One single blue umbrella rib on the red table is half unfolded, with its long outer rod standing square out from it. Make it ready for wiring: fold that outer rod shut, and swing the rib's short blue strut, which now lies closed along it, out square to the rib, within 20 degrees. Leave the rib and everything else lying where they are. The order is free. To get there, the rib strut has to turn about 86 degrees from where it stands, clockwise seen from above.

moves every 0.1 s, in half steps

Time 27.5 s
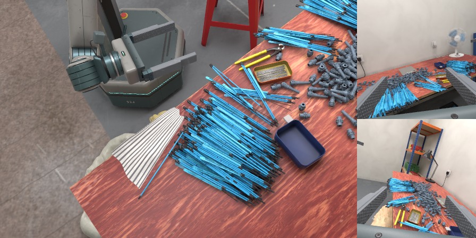C563 R489662391591507541542487410128e399713420 L559652554531507405405500469128e485706648

R499498502500500500497 L499498502
R496500498494500499500
R495504496483500499492
R492508488466500498500
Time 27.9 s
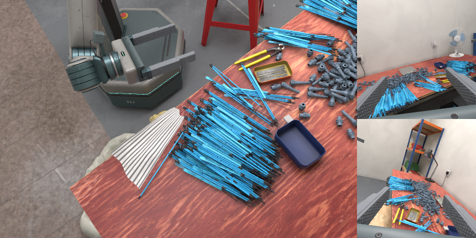C563 R488662391591509541541482411118e399713420 L560652554531507405405500469128e485706648

R490514483451500498492
R486518476440496497500
R485522474430494499492
R485524469424490499500
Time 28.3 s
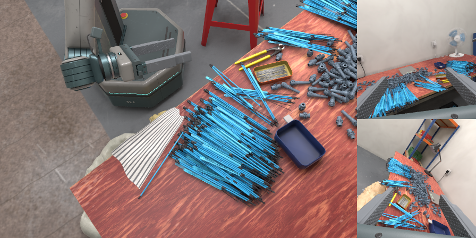C563 R487666386590522537543451424102e397710416 L560652554531507405405500469128e485706648

R483526468421488500491e493474473
R483524468421484500500
R482524468422482502492e467464470
R482524468422478502500e453454468
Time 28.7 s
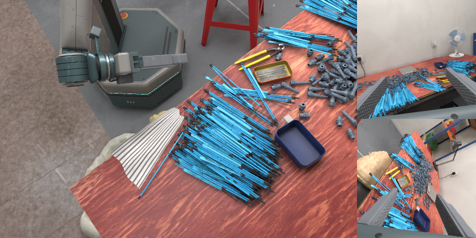C563 R484671381587538531549423458085e395705412 L560652554531507405405500469128e485706648

R482524468421476504492e455456469
R482524468423472505500
R482524468425470506491
R482524468426466508500e467454472
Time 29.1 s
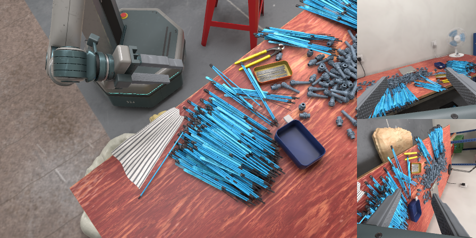C563 R481675375581554524554416504068e388698407 L560652554531507405405500469128e485706648

R482524468428464509492e455448473
R481524469428460509500e459448473 L497498503
R480522467430458510492
R480522467431456513500
